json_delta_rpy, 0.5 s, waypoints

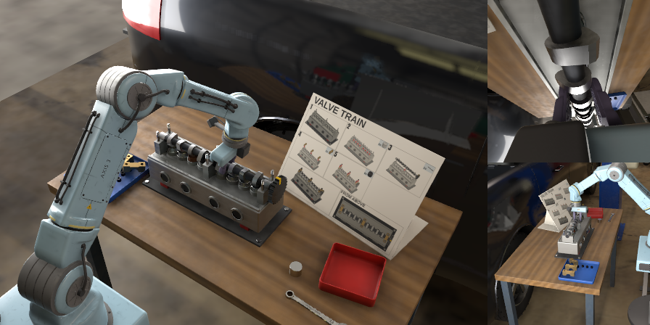R 614 -32 150, 0 19 -98, -100 1 0, 29. Base. Camera -224 -666 1030, 63 44 -64, 57 -82 0

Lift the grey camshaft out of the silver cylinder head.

{"arm": {"position": {"x": -2.6, "y": 0.1, "z": -6.5}, "rotation": {"roll": 8.8, "pitch": -0.2, "yaw": -0.1}}, "base": {"forward": 0.0, "left": -0.1, "turn_left": 0.0}}
